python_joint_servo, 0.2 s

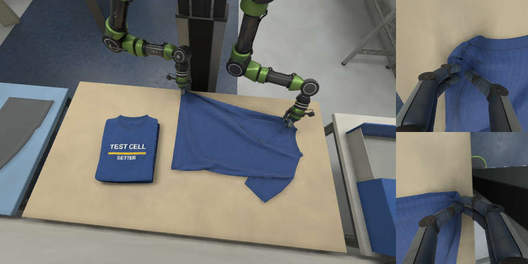R joints -79 -36 132 -29 -90 -103, 140 -67 57, -17 -1 -99, -98 -1 17, 0, tips 0 -7 144, 12 6 145, -12 7 146. L joints 70 -8 107 39 -89 106, 260 522 28, 0 0 -100, 99 -11 0, 6, tips 0 13 145, 12 -10 147, -12 -10 147. Torso joints 673. Base. Camera 770 87 942, -39 -4 -92, -13 99 1
right.servo_j([-1.387, -0.623, 2.307, -0.515, -1.571, -1.800])
right.gripper.move(0.000)
right.move_thumb(0.000, -0.007, 0.144)
right.move_index(0.012, 0.006, 0.145)
right.move_middle(-0.012, 0.007, 0.146)
left.servo_j([1.230, -0.141, 1.860, 0.677, -1.546, 1.842])
left.gripper.move(0.006)
left.move_thumb(0.000, 0.013, 0.145)
left.move_index(0.012, -0.010, 0.147)
left.move_middle(-0.012, -0.010, 0.147)
torso.move(0.673)
base.move(0.000, 0.000, 0.000)

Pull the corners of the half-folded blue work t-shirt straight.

right.servo_j([-1.308, -0.610, 2.333, -0.492, -1.569, -1.886])
right.move_thumb(0.000, 0.001, 0.141)
right.move_index(0.012, 0.002, 0.143)
right.move_middle(-0.012, 0.002, 0.144)
left.servo_j([1.226, -0.152, 1.847, 0.672, -1.508, 1.850])
left.gripper.move(0.003)
left.move_thumb(0.000, 0.011, 0.146)
left.move_index(0.012, -0.009, 0.147)
